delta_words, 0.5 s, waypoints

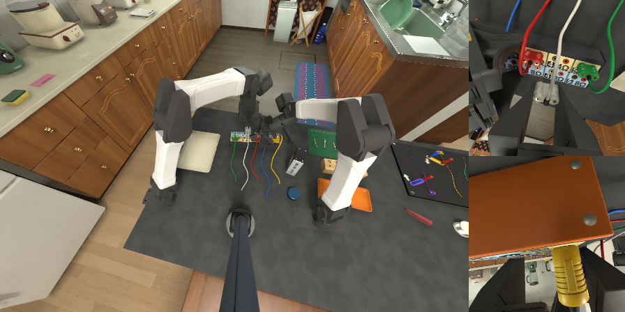R 124 599 472, -74 67 4, -4 1 -100, 70. L 64 523 464, 10 96 27, -99 9 5, 31. Camera 631, 0 85 53, 100 0 0

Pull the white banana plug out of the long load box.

R right 0 tipaway 0 close 10 L right 1 up 12 tipaway 1 tipright 1 close 10
